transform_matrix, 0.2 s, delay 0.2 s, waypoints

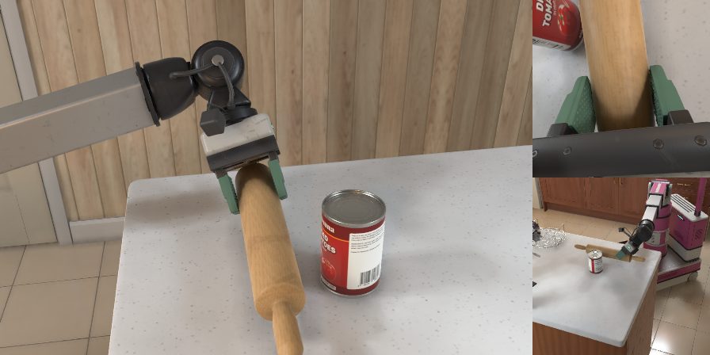R 654 763 65, 59 -30 -75, -68 -68 -26, 55. Camera 1099 225 510, -54 67 -51, 79 61 -3
matrix: 0.433 -0.683 0.588 0.654 -0.666 -0.682 -0.302 0.763 0.607 -0.261 -0.751 0.065; gripper: 0.055

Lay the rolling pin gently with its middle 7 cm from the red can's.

matrix: 0.429 -0.673 0.603 0.674 -0.661 -0.689 -0.299 0.731 0.616 -0.270 -0.740 0.061; gripper: 0.045
